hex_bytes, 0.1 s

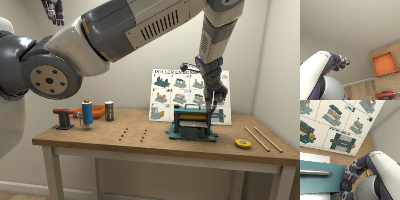R 252 206 701, 0 100 0, 61 0 79, 19, tips 14 27 125, 25 62 126, 6 61 125, -10 43 56, -22 42 51. L -376 -141 760, 0 100 0, 16 0 -99, 96, tips 15 12 123, 21 -106 124, 4 -106 125, -13 -107 122, -28 -104 102. Base. Camera 335, 0 24 97, 100 -1 0

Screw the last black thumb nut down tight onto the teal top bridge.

800800800800800800AC27FE7BB7F78028497F580384A7F68027F081C800800800800800800800800800000800800800800800800800800800800800800800800800800800800
